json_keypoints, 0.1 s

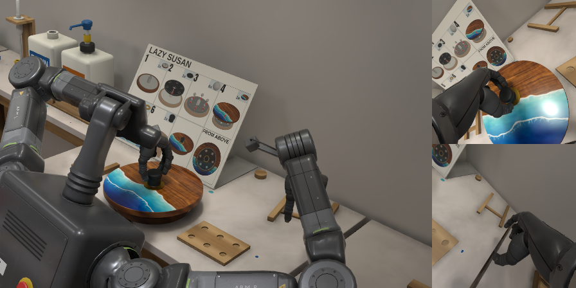R 572 -207 129, 0 1 -100, 95 32 1, 47, tips 15 4 123, 15 89 124, 6 43 74, -10 40 66, -22 39 60. L 461 153 90, 0 0 -100, -99 -11 0, 43, tips 15 -18 124, 24 -76 125, 6 -76 125, -10 -41 65, -21 -39 60. Camera -443 -940 890, 64 63 -45, 72 -69 7
{"right": {"points": [571.2, -208.2, 248.8, 539.6, -217.9, 128.6, 603.6, -196.6, 129.0], "thumb": [14.8, 4.0, 123.0], "index": [15.3, 89.4, 124.0], "middle": [6.1, 43.5, 74.2], "ring": [-10.0, 40.3, 66.0], "little": [-21.6, 39.1, 59.6]}, "left": {"points": [460.7, 153.4, 210.3, 429.5, 149.5, 90.3, 491.9, 156.4, 90.3], "thumb": [15.4, -18.0, 124.4], "index": [24.1, -75.8, 124.9], "middle": [6.0, -75.8, 125.5], "ring": [-9.8, -40.7, 65.4], "little": [-21.1, -39.2, 59.7]}}

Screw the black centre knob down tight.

{"right": {"points": [571.7, -208.5, 248.2, 540.0, -217.9, 128.0, 603.8, -196.7, 128.4], "thumb": [14.3, 3.9, 123.3], "index": [15.2, 89.6, 124.0], "middle": [6.1, 43.2, 74.3], "ring": [-10.2, 40.5, 66.1], "little": [-21.4, 39.1, 59.7]}, "left": {"points": [460.8, 152.1, 210.1, 434.7, 134.5, 90.1, 487.1, 168.9, 90.1], "thumb": [16.0, -17.8, 124.4], "middle": [5.9, -75.3, 125.4], "little": [-20.8, -39.3, 59.7]}}
